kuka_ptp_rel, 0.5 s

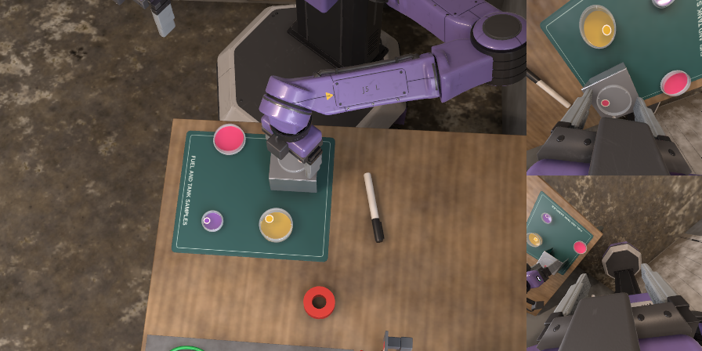R joints 144 6 71 73 104 119 -159, 423 34 283, 0 0 -100, 0 -100 0, 94. L joints 164 73 24 125 -39 -105 73, 396 324 70, 0 0 -100, 0 -100 0, 76. Torso joints 587. Camera 821 770 1487, -24 -30 -92, -67 74 -7

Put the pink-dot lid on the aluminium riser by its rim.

R: PTP_REL {A1 0.02, A2 0.04, A3 0.01, A4 0.06, A5 0.01, A6 -0.02, A7 0.03}
L: PTP_REL {A1 0.80, A2 -0.58, A3 3.90, A4 -1.74, A5 5.79, A6 -5.44, A7 2.25}
